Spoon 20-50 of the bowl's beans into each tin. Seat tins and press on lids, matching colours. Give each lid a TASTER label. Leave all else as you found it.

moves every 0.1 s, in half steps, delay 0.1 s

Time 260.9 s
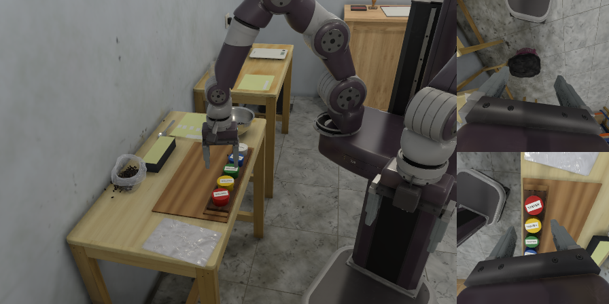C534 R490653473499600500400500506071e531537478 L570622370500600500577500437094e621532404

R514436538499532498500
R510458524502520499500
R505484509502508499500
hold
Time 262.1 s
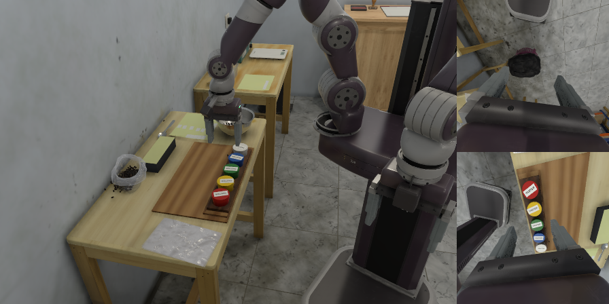C534 R492642480500600500403500524071e538532480 L570622370500600500577500437094e621532404

hold
hold
hold
hold
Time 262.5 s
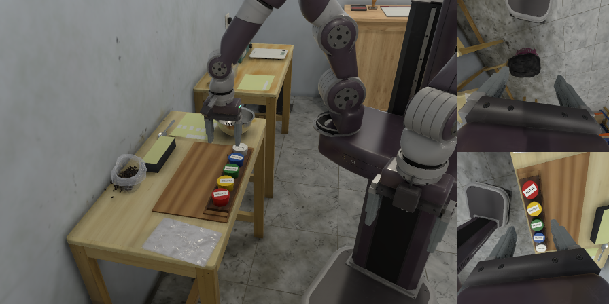C534 R492642480500600500403500524071e538532480 L570622370500600500577500437094e621532404

done
